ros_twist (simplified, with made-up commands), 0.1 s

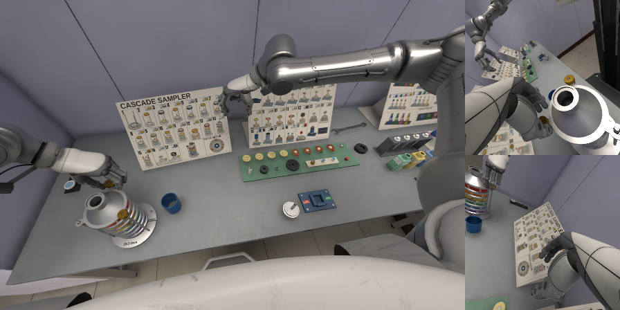R 599 -100 1073, 0 0 -100, 51 86 0, 57, tips 13 14 134, 25 88 136, 7 88 135, -11 44 71. L 415 313 1008, 0 0 -100, -3 100 0, 33, tips 14 -24 135, 25 -72 135, 7 -74 135, -11 -44 71. Base. Camera 125 -10 1484, 58 -9 -81, -16 -99 0

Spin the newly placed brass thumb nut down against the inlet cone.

right_twist: {linear: {x: 0.009, y: 0.002, z: -0.005}, angular: {x: 0.00, y: 0.00, z: 0.00}}
right_gripper: {position: 0.057}
right_thumb: {thumb_x: 0.000, thumb_y: 0.000, thumb_z: 0.000}
right_index: {index_x: 0.000, index_y: 0.000, index_z: 0.000}
right_middle: {middle_x: 0.000, middle_y: 0.000, middle_z: 0.000}
right_ring: {ring_x: 0.000, ring_y: 0.000, ring_z: 0.000}
left_twist: {linear: {x: 0.030, y: 0.067, z: -0.002}, angular: {x: 0.00, y: 0.00, z: 0.00}}
left_gripper: {position: 0.029}
left_thumb: {thumb_x: 0.000, thumb_y: 0.000, thumb_z: 0.000}
left_index: {index_x: 0.000, index_y: 0.000, index_z: 0.000}
left_middle: {middle_x: 0.000, middle_y: 0.000, middle_z: 0.000}
left_ring: {ring_x: 0.000, ring_y: 0.000, ring_z: 0.000}
cmd_vel: {linear: {x: 0.000, y: 0.000}, angular: {z: 0.00}}
